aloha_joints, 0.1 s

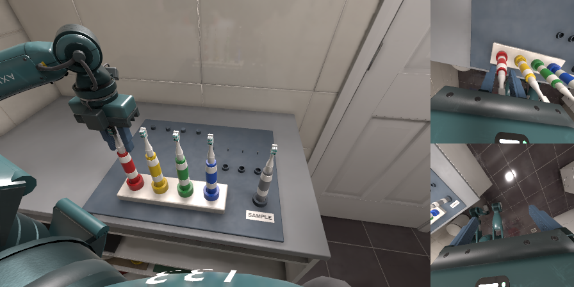R joints -19 137 37 102 -45 89 -145, 395 -271 341, 0 0 -100, 0 -100 0, 110. L joints 99 96 -85 130 -82 101 -126, 292 390 176, 0 0 -100, 34 -94 0, 28. Torso joints 349. Base. Head 29 42. Camera 103 40 483, 65 36 -67, 48 -88 0
[1.728, 1.675, -1.489, 2.261, -1.434, 1.761, -2.192, 0.26, -0.328, 2.390, 0.644, 1.785, -0.790, 1.552, -2.530, 1.00, 0.349, 0.000, 0.000, 0.000, 0.500, 0.736]

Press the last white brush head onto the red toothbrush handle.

[1.763, 1.651, -1.428, 2.238, -1.375, 1.839, -2.179, 0.26, -0.328, 2.389, 0.644, 1.785, -0.791, 1.551, -2.530, 1.00, 0.349, 0.000, 0.000, 0.000, 0.498, 0.736]
